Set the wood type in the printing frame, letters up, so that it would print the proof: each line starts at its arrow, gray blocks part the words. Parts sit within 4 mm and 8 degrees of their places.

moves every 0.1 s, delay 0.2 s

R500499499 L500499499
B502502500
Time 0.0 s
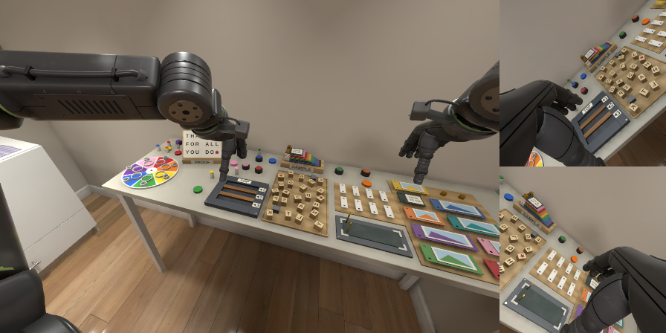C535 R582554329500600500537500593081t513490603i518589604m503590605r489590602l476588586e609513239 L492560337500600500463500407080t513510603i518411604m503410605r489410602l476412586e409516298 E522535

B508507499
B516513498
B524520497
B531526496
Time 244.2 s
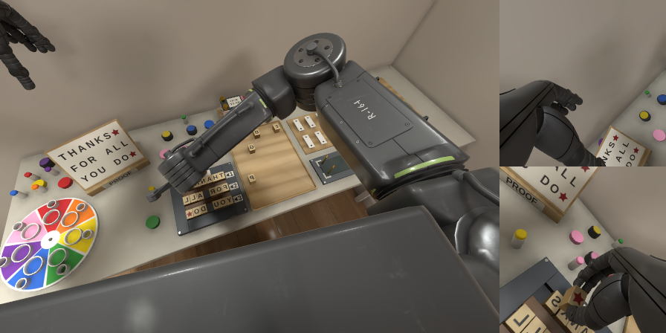C561 R454627309502600497454504589022t512522604i520556605m505556605r491536547l482535543e528554322 L415548324500600500522500402080t513510603i518411604m503410605r489410602l476412586e381515237 E487561

hold
hold
hold
R501500499500501500500
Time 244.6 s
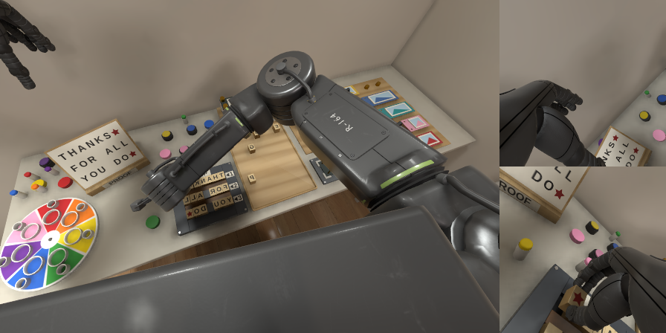C561 R449631307500600500466500594022t512522604i520556605m505556605r491536547l482535543e519557318 L415548324500600500522500402080t513510603i518411604m503410605r489410602l476412586e381515237 E487561

hold
hold
hold
R501501500
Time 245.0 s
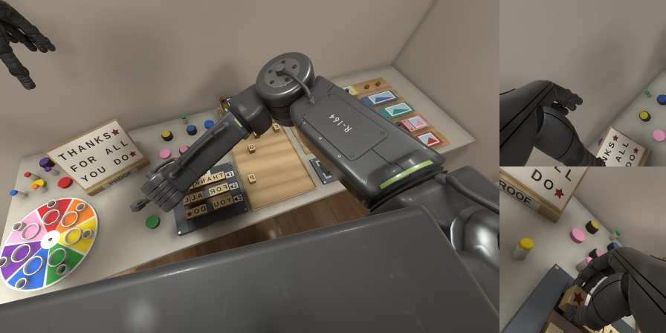C561 R449632307500600500467500594022t512522604i520556605m505556605r491536547l482535543e519558318 L415548324500600500522500402080t513510603i518411604m503410605r489410602l476412586e381515237 E487561

R500503500
R501504500
R503505500
R504505501e505508501
R503505500
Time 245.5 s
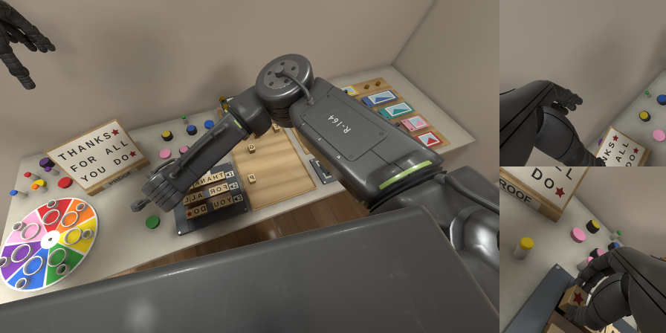C561 R449633307500600500467500594022t512522604i520556605m505556605r491536547l482535543e519558318 L415548324500600500522500402080t513510603i518411604m503410605r489410602l476412586e381515237 E487561

R501504500
R501505499
R501505499
R501506499
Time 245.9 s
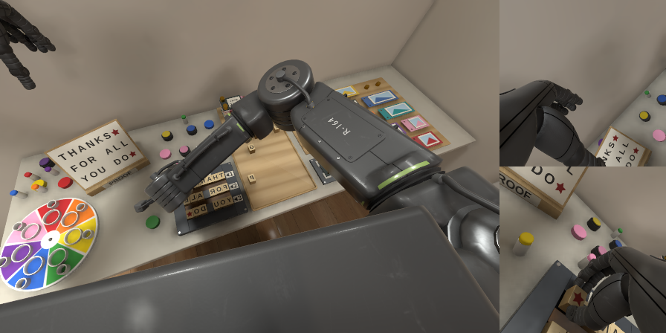C561 R450635307500600500467500594022t512522604i520556605m505556605r491536547l482535543e520561318 L415548324500600500522500402080t513510603i518411604m503410605r489410602l476412586e381515237 E487561

R501506499e502509499
R501505499
hold
hold
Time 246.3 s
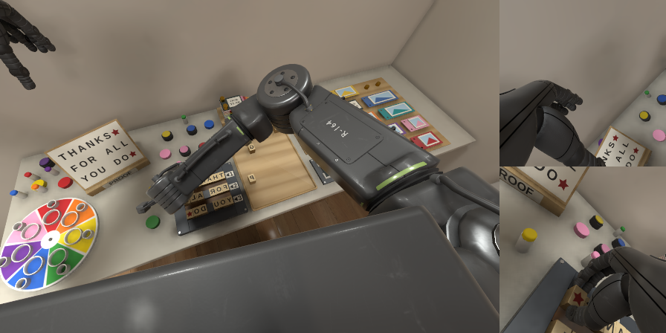C561 R450637307500600500466500594022t512522604i520556605m505556605r491536547l482535543e520563317 L415548324500600500522500402080t513510603i518411604m503410605r489410602l476412586e381515237 E487561

hold
Rt501508498i500496499m500496499
R501500499t500502500i500499500m500499500
Rt500499500i500501500m500501500
R501499500t500499500i500502500m500501500
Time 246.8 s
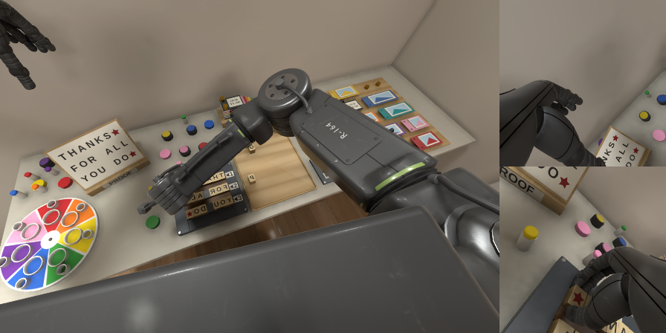C561 R450638307500600500467500594022t512522604i520556605m505556605r491536547l482535543e520564317 L415548324500600500522500402080t513510603i518411604m503410605r489410602l476412586e381515237 E487561

R501495499t500498500i500502500m500502500
R501489499t500498500i500503500m500503500e499489502
R501481499t500497500i500503500m500503500e498480503
R502475500500499500500r500499502l500499502e500477504
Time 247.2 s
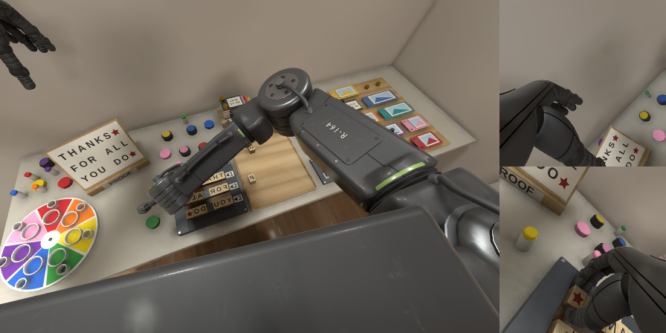C561 R450637307500600500466500594026t512520605i520558605m505558605r491536547l482535543e520564317 L415548324500600500522500402080t513510603i518411604m503410605r489410602l476412586e381515237 E487561

R506471502500495500500m500502500r500498505l500499503e511479508
R512470505500491500500i500501500r500500504e521482511
R520471510500484500500r500500503l500499504e533473515
R527472514500477500500t501500500r500500502e545467516
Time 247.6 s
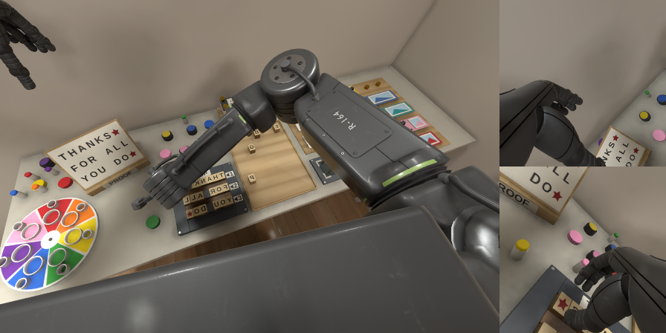C561 R451628307500600500463500593031t512517604i520561605m505561605r491534550l482534545e521557319 L415548324500600500522500402080t513510603i518411604m503410605r489410602l476412586e381515237 E487561

R534470517500471500500l501499503e558467515
R538467518500467500500r500500502e569468511
R539468518500467500500
R537470517500468500500r500500502l500500501
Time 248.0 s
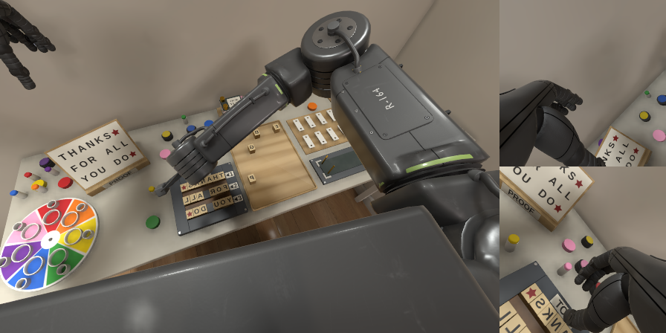C561 R460618313500600500438500578032t513517604i520562605m505562605r491534553l482533549e536547324 L415548324500600500522500402080t513510603i518411604m503410605r489410602l476412586e381515237 E487561

R530474515500474500500
R522480511500480500500
R514487507499488500500
R508493503499494500500r500500501
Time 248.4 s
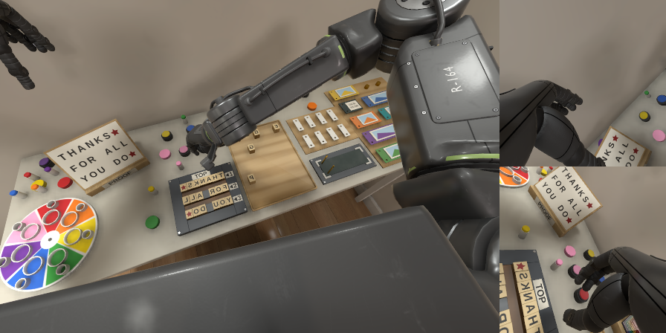C561 R472607319500600501414500550032t513517604i520562605m505562605r491534555l482533550e558535325 L415548324500600500522500402080t513510603i518411604m503410605r489410602l476412586e380515237 E487561

hold
R501499500500499500500
hold
hold
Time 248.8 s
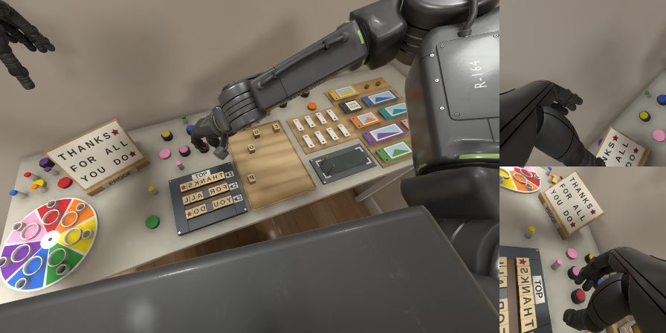C561 R475605320500600500410500543032t513517604i520562605m505562605r491534555l482533550e564531323 L415548324500600500522500402080t513510603i518411604m503410605r489410602l476412586e380515237 E487561

hold
hold
hold
hold
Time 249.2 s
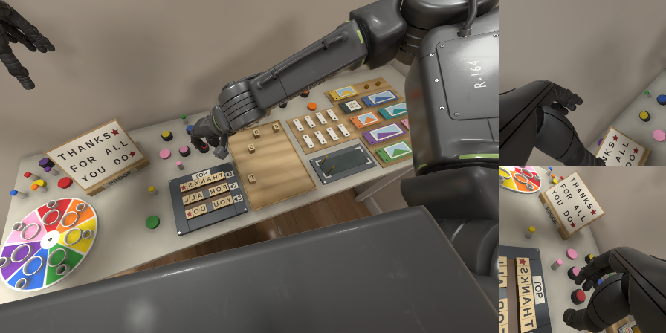C561 R475605320500600500409500543032t513517604i520562605m505562605r491534556l482533550e564531323 L415548324500600500522500402080t513510603i518411604m503410605r489410602l476412586e380515237 E487561

hold
hold
hold
hold
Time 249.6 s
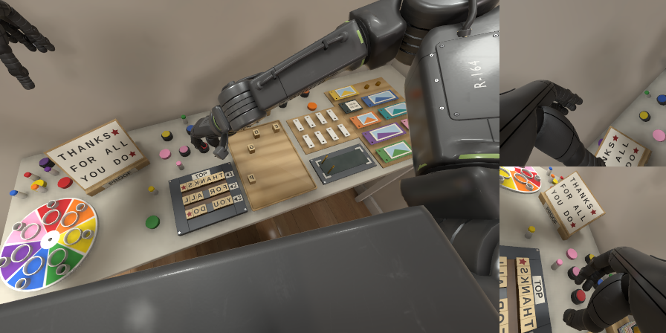C561 R475605320500600500410500543032t513517604i520562605m505562605r491534556l482533550e564531323 L415548324500600500522500402080t513510603i518411604m503410605r489410602l476412586e380515237 E487561

done
